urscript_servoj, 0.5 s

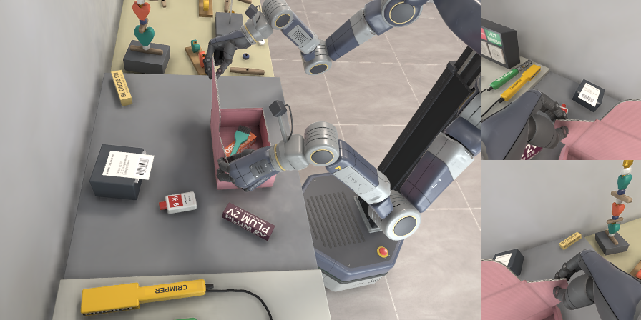R joints 24 39 -29 101 17 -83 73, 611 -169 177, 40 59 -70, 75 -65 -12, 0, tips 14 38 124, 23 49 124, 7 54 126, -9 40 58, -21 41 52. L joints 26 46 -35 91 28 -76 69, 638 133 179, 29 -66 -69, -85 -51 12, 0, tips 14 -39 124, 23 -50 124, 5 -56 126, -10 -41 58, -21 -39 53. Torso joints 529. Base. Camera 788 624 888, -21 -56 -80, -97 22 10
servoj([0.4254, 0.6891, -0.5064, 1.7541, 0.2930, -1.4477, 1.2754]) # right
rq_move(255) # right
set_thumb([0.014, 0.038, 0.124]) # right
set_index([0.023, 0.049, 0.124]) # right
set_middle([0.007, 0.054, 0.126]) # right
set_ring([-0.009, 0.040, 0.058]) # right
set_little([-0.021, 0.041, 0.052]) # right
servoj([0.4454, 0.8104, -0.6094, 1.5925, 0.4881, -1.3296, 1.2042]) # left
rq_move(255) # left
set_thumb([0.014, -0.039, 0.124]) # left
set_index([0.023, -0.050, 0.124]) # left
set_middle([0.005, -0.056, 0.126]) # left
set_ring([-0.010, -0.041, 0.058]) # left
set_little([-0.021, -0.039, 0.053]) # left
set_torso([0.529])
set_base([0.000, 0.000, 0.0000])

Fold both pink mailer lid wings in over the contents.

servoj([0.2402, 0.6680, -0.5760, 1.8287, -0.1368, -1.6535, 1.7047]) # right
set_thumb([0.017, 0.055, 0.117]) # right
set_index([0.022, 0.043, 0.122]) # right
set_middle([0.005, 0.041, 0.119]) # right
set_ring([-0.010, 0.042, 0.056]) # right
set_little([-0.021, 0.042, 0.051]) # right
servoj([0.3139, 0.7600, -0.6837, 1.7328, 0.0669, -1.5257, 1.6756]) # left
set_thumb([0.017, -0.056, 0.117]) # left
set_index([0.022, -0.045, 0.121]) # left
set_middle([0.005, -0.043, 0.120]) # left
set_ring([-0.010, -0.041, 0.057]) # left
set_little([-0.021, -0.041, 0.051]) # left
set_base([0.000, 0.000, 0.0005])
